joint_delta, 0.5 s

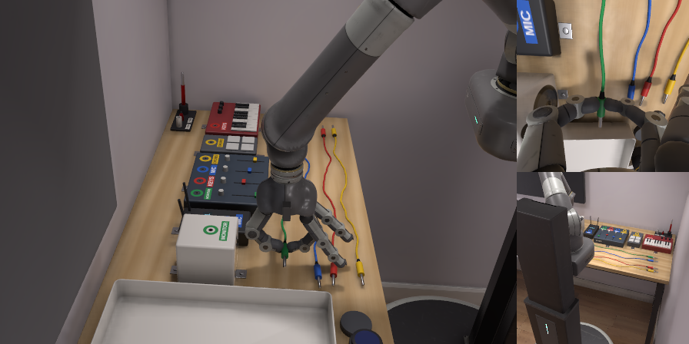R joints -51 53 -24 101 -134 -43 9, 506 294 856, -6 0 -100, -99 -14 6, 5, tips 0 -17 156, 30 124 157, 0 11 159, -30 106 171. Torso joints 851. Base. Camera 436 1126 1564, 13 -83 -54, -98 -18 4

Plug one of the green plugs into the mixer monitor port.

R477492464482475447543495t500519487i500502498m500468476r500508494 B500500500
